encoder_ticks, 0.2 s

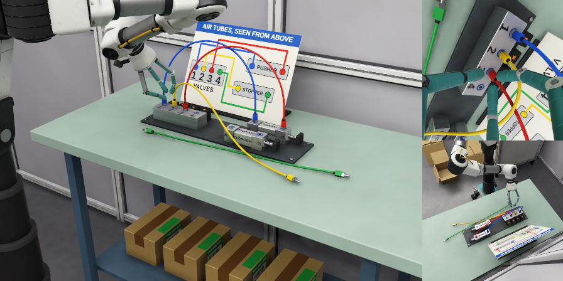R joints 91 39 -121 122 39 -75 108, 595 -135 131, 53 -13 -84, 83 -10 54, 17, tips 0 -19 199, 11 7 200, -11 7 200. Torso joints 492. Base. Camera -763 -1052 759, 78 44 -44, 48 -88 -3
3079,2488,668,3439,2488,1200,3275,17,0,-19,199,11,7,200,-11,7,200,492,0,0,2048

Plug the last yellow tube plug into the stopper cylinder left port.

3157,2568,666,3512,2614,1206,3100,18,0,-19,199,11,7,200,-12,6,200,493,0,0,2048
